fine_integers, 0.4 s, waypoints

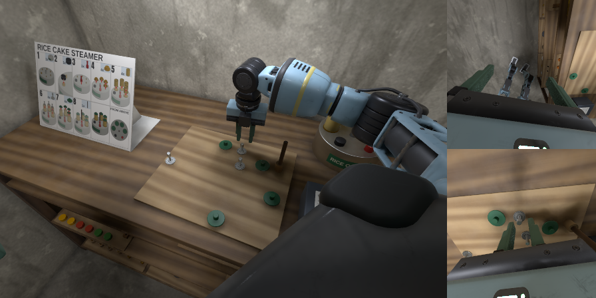R 546 -406 74, -1 -1 -100, -77 -64 1, 28. L 376 163 291, 0 0 -100, 28 -96 0, 110. Base. Head -36 45. Camera 170 -48 537, 57 -42 -71, -59 -81 0
54553,-40566,7376,28394,-13278,-50,2762,37637,16322,29078,31097,4407,-42,11000,0,0,0,-6295,7864

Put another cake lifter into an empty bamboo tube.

54908,-39945,6971,28412,-13298,-12,2762,37612,16306,29087,31093,4406,-41,11000,-4,1,-1,-6285,7862
